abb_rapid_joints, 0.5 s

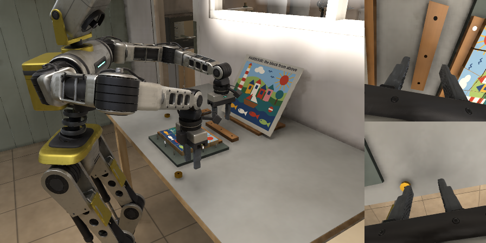R joints 101 41 -117 107 -88 69 30, 419 -171 87, 0 0 -100, 56 -83 0, 45. L joints 78 34 -88 75 82 -83 -14, 528 194 66, 0 0 -100, -83 -55 0, 54. Torso joints 430. Base. Camera 468 -977 601, -8 90 -42, 100 7 -5
T_ROB_R: MoveAbsJ [100.8,40.9,-117.0,107.5,-88.0,68.6,30.2], vmax, fine, tool0;
T_ROB_R: g_MoveTo 45.4;
T_ROB_L: MoveAbsJ [78.1,33.7,-87.8,75.5,81.5,-83.4,-14.5], vmax, fine, tool0;
T_ROB_L: g_MoveTo 54.2;
Set_torso [430.3];
Set_base [0.0,0.0,0.0];

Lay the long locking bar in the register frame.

T_ROB_L: MoveAbsJ [75.0,32.1,-90.2,72.2,80.3,-78.5,-15.4], vmax, fine, tool0;
Set_base [-0.2,0.1,0.0];
